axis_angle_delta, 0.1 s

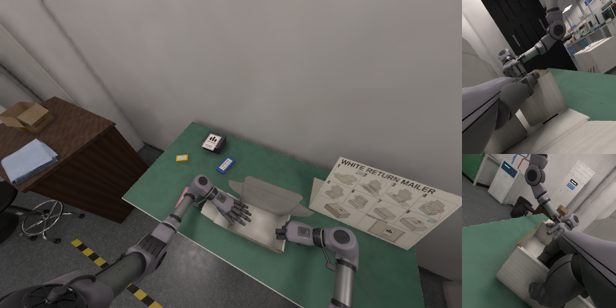R 407 -130 903, -4 27 -96, -15 95 27, 15, tips 15 34 122, 22 65 125, 5 64 124, -12 41 60, -27 39 55. L 393 113 861, -14 -46 -87, 3 88 -47, 28, tips 53 -104 75, 30 -140 101, 5 -154 102, -20 -144 98, -44 -120 88. Base. Camera 226 32 1649, 52 25 -81, 44 -90 0

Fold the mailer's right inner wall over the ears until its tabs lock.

right position: 0.0 0.1 0.0; rotation: 0.98 0.12 0.13 0.1; gripper: 0.0; thumb: 0.2 1.3 -0.4; index: -0.1 -0.7 -0.2; middle: 0.0 -0.6 -0.2; ring: 0.0 0.0 -0.1; little: 0.0 0.0 -0.1
left position: -0.1 0.0 -0.2; rotation: 0.64 0.77 0.07 0.5; gripper: 2.7; thumb: -0.2 -0.1 0.0; index: 0.1 -0.3 -0.4; middle: 0.0 0.1 0.0; ring: 0.0 0.0 0.1; little: -0.1 -0.4 -0.8
base: 0.0 0.0 0.0
